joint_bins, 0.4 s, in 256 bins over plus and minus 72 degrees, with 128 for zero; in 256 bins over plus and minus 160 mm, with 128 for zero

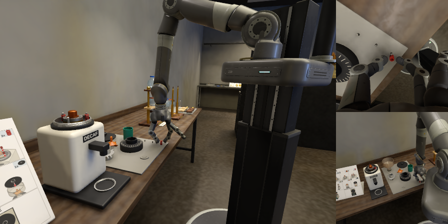R joints 64 62 0 112 -13 9 145, 236 -392 33, -4 2 -100, -93 36 4, 21, tips 0 -23 176, 30 122 159, 0 21 178, -30 124 157. Torso joints 914. Base. Camera 712 381 388, -54 -81 -21, -84 55 3

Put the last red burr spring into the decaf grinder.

128 129 128 128 128 128 128 35 128 128 128 128 128 128 128 128 128 128 128 128 128 128 128 128
